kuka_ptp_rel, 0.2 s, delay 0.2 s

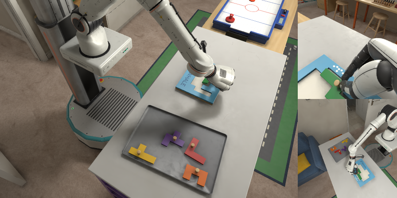R joints -1 40 93 -102 -44 128, 709 193 61, -20 42 -88, 92 40 -2, 0, tips 21 56 176, 24 73 177, 8 62 102, -14 57 91, -30 56 82. Torso joints 463. Base. Camera 785 -582 856, -31 49 -82, 85 53 0

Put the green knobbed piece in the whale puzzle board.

PTP_REL {A1 0.39, A2 0.00, A3 -0.31, A4 -0.35, A5 -0.46, A6 0.40}
GRIP(34.0)
SET_thumb({thumb_x -0.6, thumb_y -3.1, thumb_z 0.1})
SET_index({index_x -0.4, index_y 4.0, index_z 0.5})
SET_little({little_x 0.0, little_y -0.1, little_z 1.0})
